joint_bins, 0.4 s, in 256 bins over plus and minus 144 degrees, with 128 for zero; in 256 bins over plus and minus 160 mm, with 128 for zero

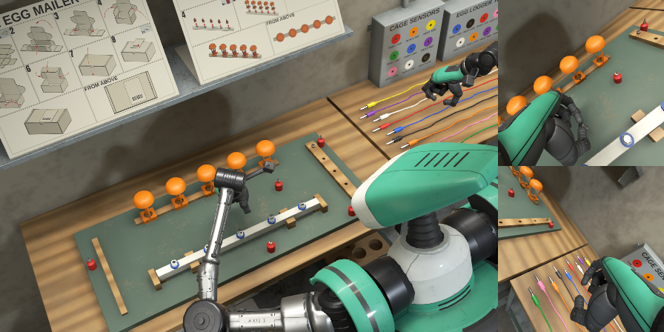R joints 119 92 -72 104 103 -80 -8, 496 -420 182, 1 1 -100, 93 38 1, 10, tips 17 30 106, 18 65 108, 6 44 74, -10 40 66, -21 39 60. L joints 82 57 -45 111 74 -87 36, 556 201 87, -16 -11 -98, -97 21 13, 1, tips 18 -34 106, 19 -56 108, 6 -45 63, -10 -42 56, -22 -42 51. Torso joints 110. Base. Camera -400 635 1306, 63 -31 -71, -51 -86 -9

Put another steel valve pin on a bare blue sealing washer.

128 128 128 128 128 128 128 26 128 128 128 128 128 128 128 128 128 128 128 128 128 128 128 124 141 133 125 140 131 116 2 128 128 128 128 128 128 128 128 128 128 128 128 128 128 128 128 128 128 128
